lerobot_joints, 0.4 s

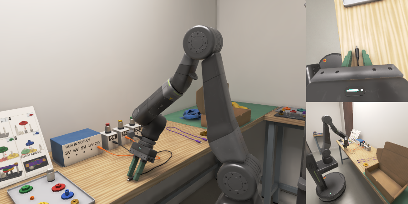R joints -3 23 106 43 50 -101, 437 86 16, 13 53 -84, 97 -25 -1, 30. Torso joints 358. Base. Camera -119 701 476, 58 -79 -20, -81 -58 -4
{"j1.pos": -2.7, "j2.pos": 23.2, "j3.pos": 105.6, "j4.pos": 43.0, "j5.pos": 49.5, "j6.pos": -100.6, "grip.pos": 28, "t1.pos": 357.7, "forward.pos": 0.0, "left.pos": 0.0, "turn_left.pos": 0.0}

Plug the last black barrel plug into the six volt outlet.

{"j1.pos": -2.8, "j2.pos": 23.2, "j3.pos": 105.4, "j4.pos": 42.9, "j5.pos": 49.6, "j6.pos": -100.4, "grip.pos": 0, "t1.pos": 357.7, "forward.pos": -0.1, "left.pos": 0.0, "turn_left.pos": 0.0}
